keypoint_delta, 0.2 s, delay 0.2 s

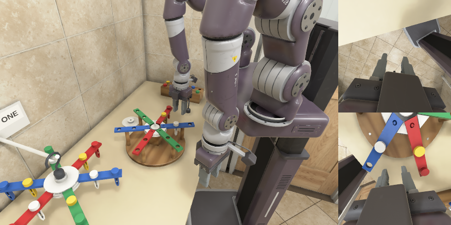R 54 518 782, 0 100 0, -81 0 58, 34. L 120 479 373, 1 100 1, 72 -1 70, 38. Base. Camera 1465, 0 56 83, 100 -1 0

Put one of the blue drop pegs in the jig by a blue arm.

R534505620503501504499501498 L499500501501500500501499500 B500500500
